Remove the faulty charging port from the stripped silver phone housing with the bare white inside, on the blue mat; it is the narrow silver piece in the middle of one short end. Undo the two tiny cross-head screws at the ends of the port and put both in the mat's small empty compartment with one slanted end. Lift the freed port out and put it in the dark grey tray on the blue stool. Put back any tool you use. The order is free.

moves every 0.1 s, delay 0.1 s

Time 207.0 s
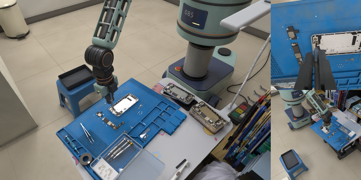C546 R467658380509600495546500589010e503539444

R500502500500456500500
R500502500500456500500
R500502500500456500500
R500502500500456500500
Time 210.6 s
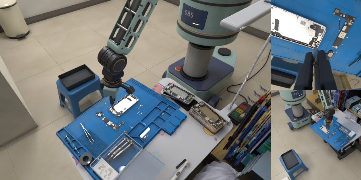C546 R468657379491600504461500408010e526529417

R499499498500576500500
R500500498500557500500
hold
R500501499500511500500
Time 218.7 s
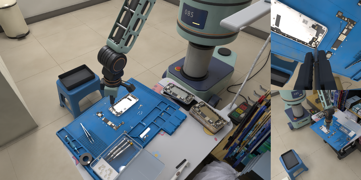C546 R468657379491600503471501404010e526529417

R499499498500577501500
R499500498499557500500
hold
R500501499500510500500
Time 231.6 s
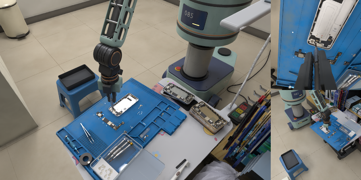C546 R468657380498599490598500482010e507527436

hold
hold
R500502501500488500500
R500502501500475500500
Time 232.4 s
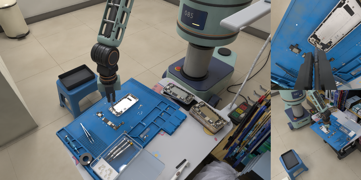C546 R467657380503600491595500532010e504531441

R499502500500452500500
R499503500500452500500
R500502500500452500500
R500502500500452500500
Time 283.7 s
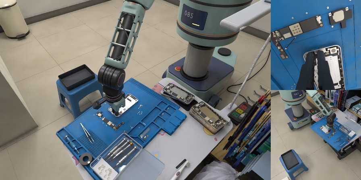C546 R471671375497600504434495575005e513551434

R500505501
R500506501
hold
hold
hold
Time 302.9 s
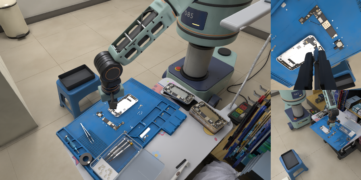C546 R470657373497600508407500462010e540545409

R502502498500485500500e503501498
R501502499500485500500
R501502500500486500500
R501502500500486500500
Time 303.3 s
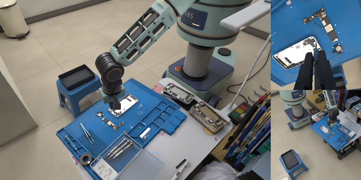C546 R470657373496600507414500449010e541545408

R501502501499487500500
hold
hold
hold
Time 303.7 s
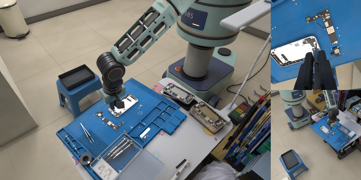C546 R470657373495600506421500439010e541543408

R500502500500499500500
hold
hold
R500502500500495499500
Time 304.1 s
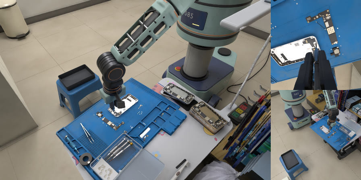C546 R470657373495600507421500439010e541544408

R500502501500489499500
R501502501500478499500
R501502502500467500500
R501502502500460500500
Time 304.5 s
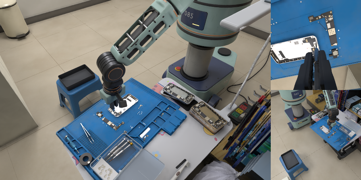C546 R471657373494600506437501422010e541542408

R501502502500456500500e499489499
R501502502500454499500
R501502502500453499500
R500502502500453499500
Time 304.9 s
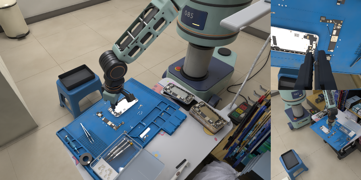C546 R471657373493600503474501404010e540538408

R500502502500453500500
R500502502500453500500
R500502502500453500500
R500502502500453500500
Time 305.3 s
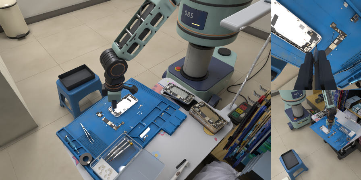C546 R471657374492600499522501402010e537534409

R500502502500453499500e486492509
R499502502500453499500
R499502502500453499500
R499502502500453499500
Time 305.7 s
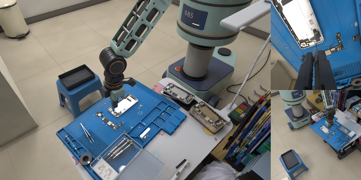C546 R471657375494600496565501424010e532531412

R499503502500453500500
R499503502500453500500
R499502501500455500500
R499502501500467500500
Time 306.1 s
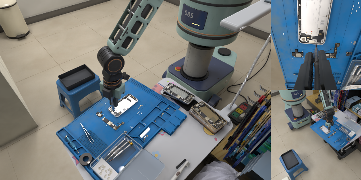C546 R470657375497600494595501469010e527530416

R499502501500480499500
hold
hold
R500502501500499500500
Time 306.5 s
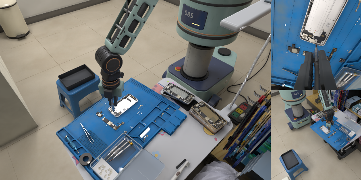C546 R470657375499600493598500481010e525530418

hold
hold
R500502501500497500500
R500501501500495500500
R500499500500493500500
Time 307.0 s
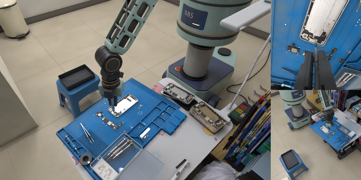C546 R470657375499600493599500483010e524530418

R500498500501492500500
R500495500501488500500
R499492500500481500500
R499491500500465500500
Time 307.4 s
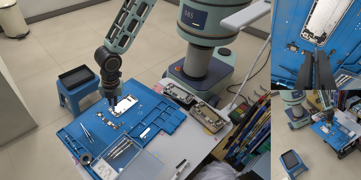C546 R470656375499600494600500495010e524529419

R498492500500449500500e487498511
R498494499500436500500e486503512
R498496499500430499500
R498498499500427499500
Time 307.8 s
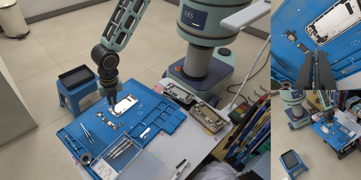C546 R469654375503600494587500550010e520529422

R498499498500426499500
R498499498500426500500
R499500498500426500500
R499499498500426500500
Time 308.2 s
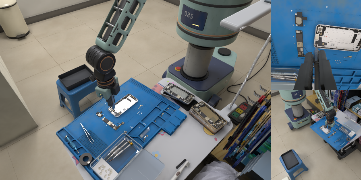C546 R469654374507600499527499596010e516533426

R500499498500428499500
R500500498500436499500e501512501
R500500498500446500500
R501499498500455500500
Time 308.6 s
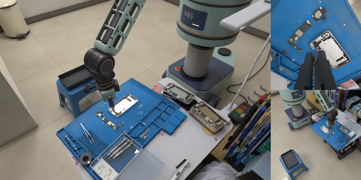C546 R469654373507600504458499591010e516537427

R501500499500462500500e497504503
R501500500500474500500
R500499500500485500500
hold
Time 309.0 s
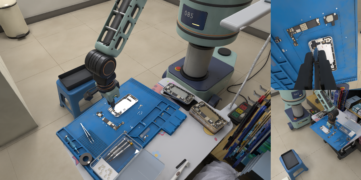C546 R469654373505600505431499573010e515538427

hold
hold
hold
R501492496498500502500e496487504
R503484490495500505500e494471506
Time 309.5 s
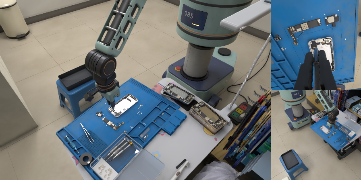C546 R469654373505600506430499571010e515537427

R506477480490500510500
R508476471487500514500e500453500
R510481463484500516500
R510486458483500517500
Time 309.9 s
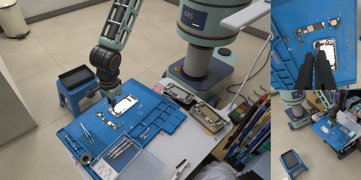C546 R470648366492600494430499571010e515525428

R510491454482499517500
R509494452482500517500
R508495450482500517500
R507495449482500518500
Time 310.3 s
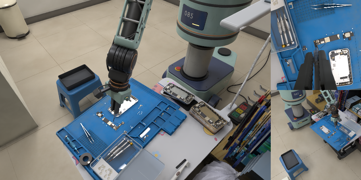C546 R473646354477595479430499572010e523520420

R506494448482500518500
R507495449482500518500
R507497448482500518500
R507500448483500518500
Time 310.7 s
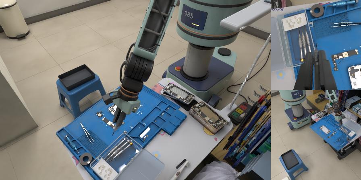C546 R475645337459582461431500572010e542524407

R506507448483500519500
R506514450483500519500
R505522459484499517500e558594498
R505525469487499513500e541588510
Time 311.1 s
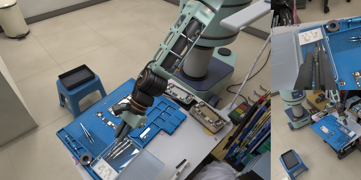C546 R475648324446568450431499573010e563547399

R505526481491499509500e522573515
R504525490494499505500
R503518496
hold
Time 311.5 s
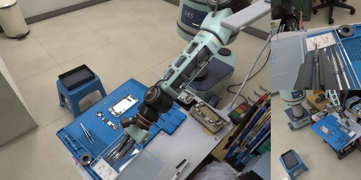C546 R476655318441557443431499572010e568566404

R501505500
hold
hold
hold
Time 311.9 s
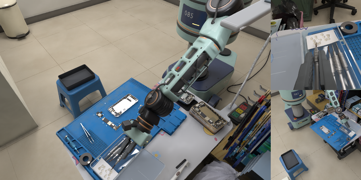C546 R477657317441556442430500572010e568568404

hold
R499502501
R499504501500500501509
hold
R500502501
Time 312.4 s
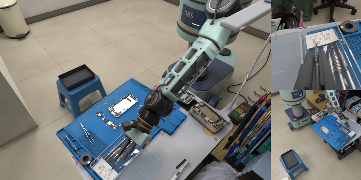C546 R476658318440556443430499572010e568569405

R502502501500500500500
R502504502
R502506502
R503507502
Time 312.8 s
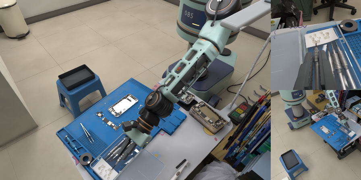C546 R477659318440556443430499572011e569570406

R503507502
R502507502
R502507502
R501508502
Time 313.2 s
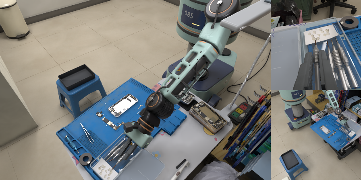C546 R478662319440556443430499572011e569572407

R501508502
R501507501
R501507501
R501506501
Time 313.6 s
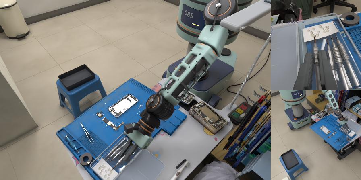C546 R478664319440556443430499572011e568575408

R501505501
R501504500
hold
R500502500
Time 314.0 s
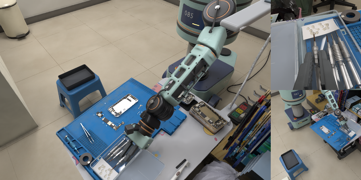C546 R478665319440556443430499572011e568577409

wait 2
R500501501500500500510
R500501501500500500503
R500501501500500500507
hold
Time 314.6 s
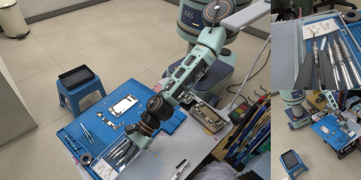C546 R478665319440556443430499572013e568577409

hold
hold
hold
hold
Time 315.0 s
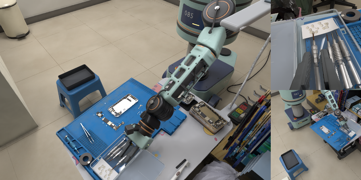C546 R478666319440556443430499572017e568577409

hold
R500489500
R500477502
R501465506503500497500
R503461514507500494500
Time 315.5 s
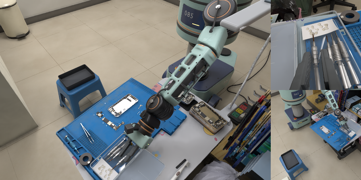C546 R478662320440556443430499572017e570571405

R502468527511500489500
R502478538515500485490
R501489546517499482500
R500496548517499481500
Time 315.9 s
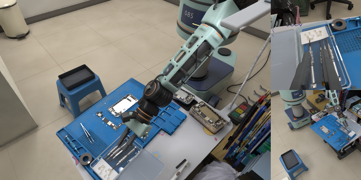C546 R477653330447570452431498573017e562544399

R498501549517499481500
R495503551517499481500
R492505552518499481500
R489505554518499482500e415483556
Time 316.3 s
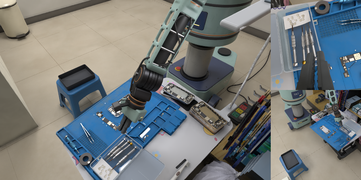C546 R477654343461584463431499572005e538527409

R488506554518499482500e426495557
R488508554517499482500
R488511552518499481500
R489516549518499482500
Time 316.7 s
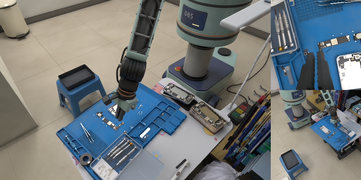C546 R474657359477595480430498571005e518527424

R491523542517499485500
R493528535515499488500
R495529526513500492500
R497525518510500495500
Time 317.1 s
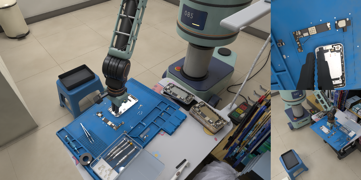C546 R471665372494600498429497570005e512540431

R498516511506500497500
hold
hold
R500501501
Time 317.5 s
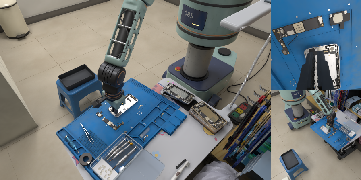C546 R470669375496600504428495570005e513546431

hold
hold
R500503500
R499507500
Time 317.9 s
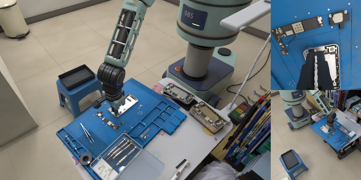C546 R470669375496600504428495570005e513547431

R500508500
R500507500
R500505500
R500505500
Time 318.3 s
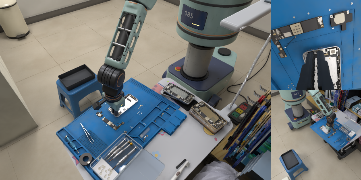C546 R470671375497600504428495570005e514550431

R500504500
R500503500
hold
hold
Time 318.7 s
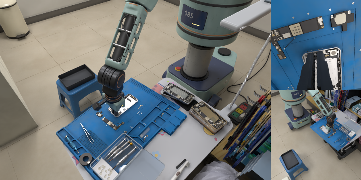C546 R470672375496600504428495570004e514551431

hold
hold
R501503500500500500495
R501504500
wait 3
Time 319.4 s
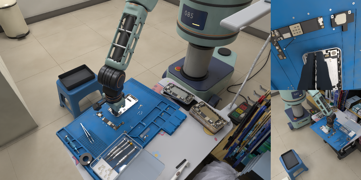C546 R470672375496600504429495570002e515551431

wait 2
R500502500
R500500500
R500499500
R500498500
R500496500
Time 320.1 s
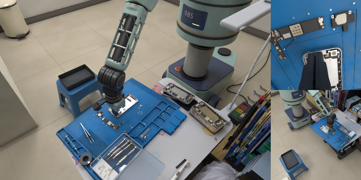C546 R470672375496600504428495570001e515551431

R500494500
hold
hold
hold
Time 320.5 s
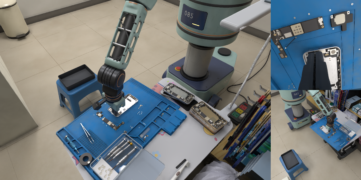C546 R470671375496600504428495570001e514549431

hold
R500492500500502500500
R502484498500507500500
R509478491500519500500
R518477484500531500500
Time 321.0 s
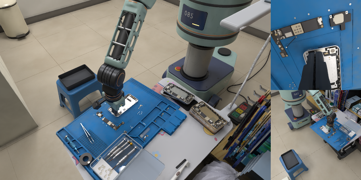C546 R471667374496600504433495574001e514545431

R525483479500541500500
R526490477500546500500
R526496478500548500500
R525499478500548500500
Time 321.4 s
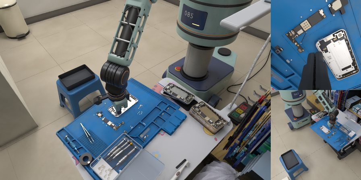C546 R477664369498600505465495594001e518542425

R525500478500548500500
R524502479500548500500
R525503479500548500500
R524504479500548501500
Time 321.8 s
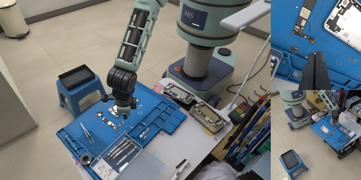C546 R484664362501600505515495599001e524544420

R522509480500544501500
R519513482500538501500
R515516486500530500500
R511516490500522500500
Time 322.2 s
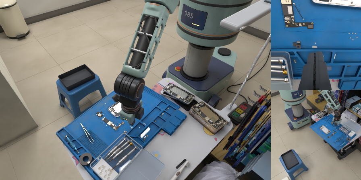C546 R491667356502600505557495582001e530550417

R507511494500514500500
R504506497
hold
hold
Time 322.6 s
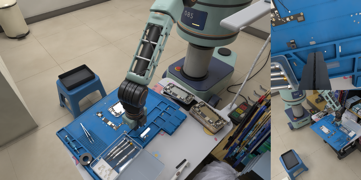C546 R493670354503600504569495572001e532554416

hold
hold
R500503499
R499506499
R499508499
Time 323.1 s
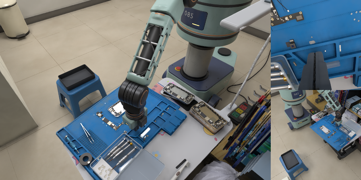C546 R493670354503600504569495572001e532556417

R499507500
R500504500
R500502500500500500510
hold
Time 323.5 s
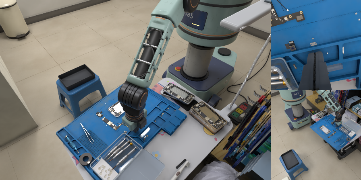C546 R493673354503600504569495572001e533560417

hold
hold
R500500500500500500506
hold
